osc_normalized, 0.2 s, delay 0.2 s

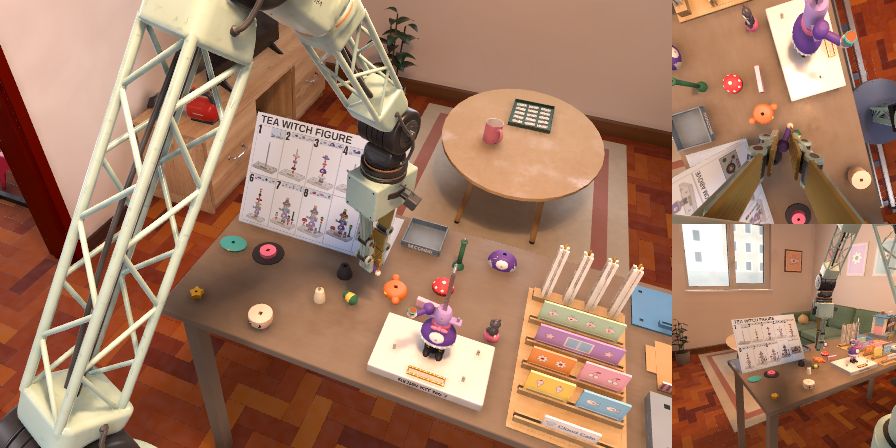R 670 -201 140, 1 2 -100, -91 41 0, 22. Camera -125 -415 956, 70 27 -66, 38 -92 3

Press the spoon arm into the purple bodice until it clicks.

[-0.041, -0.274, 0.119, -0.002, -0.003, -0.052, 0.81]
